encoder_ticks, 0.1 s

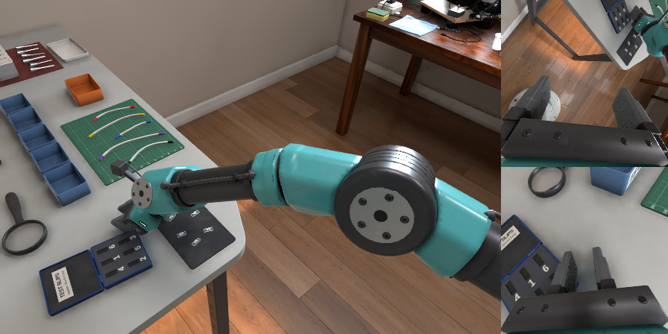R joints -13 76 48 17 15 135, 915 25 27, 63 47 -62, 59 -80 0, 27. L joints 2 8 128 146 -13 52, 488 203 250, 54 -15 -83, 36 -85 39, 94. Camera 397 194 643, 49 -53 -69, -72 -69 2
1896,2908,2596,2243,2218,3579,27,2068,2139,3503,3705,1902,2640,94

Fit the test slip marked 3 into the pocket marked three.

1894,2889,2640,2266,2196,3556,27,2068,2139,3502,3704,1901,2641,94
